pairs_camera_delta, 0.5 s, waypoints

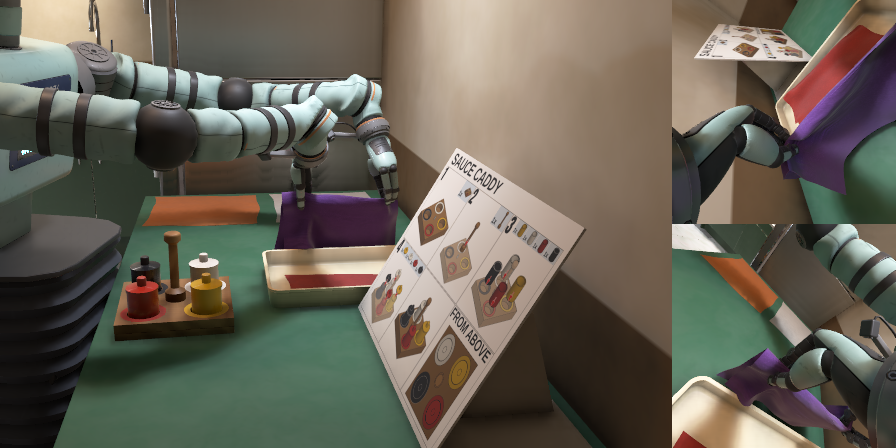R -65 -43 1358, -3 91 40, -5 -41 91, 0, tips 13 28 106, 18 40 105, 2 39 106. L 98 -48 1385, 17 90 39, -35 -31 88, 0, tips 17 -35 103, 18 -48 103, 5 -38 105. Base. Camera 483, 1 -96 -29

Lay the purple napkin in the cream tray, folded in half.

R: position x=+15 y=+95 z=-72 rotation rx=-0.1 ry=+0.0 rz=-0.1 thumb thumb_x=+2 thumb_y=+22 thumb_z=-8 index index_x=-2 index_y=-13 index_z=-5 middle middle_x=+2 middle_y=-7 middle_z=-4 | L: position x=+15 y=+95 z=-72 rotation rx=+0.1 ry=+0.1 rz=-0.8 thumb thumb_x=-2 thumb_y=-13 thumb_z=-5 index index_x=+0 index_y=+6 index_z=-2 middle middle_x=+0 middle_y=+6 middle_z=-4 | base forward=+0 left=+0 turn_left=+0.0
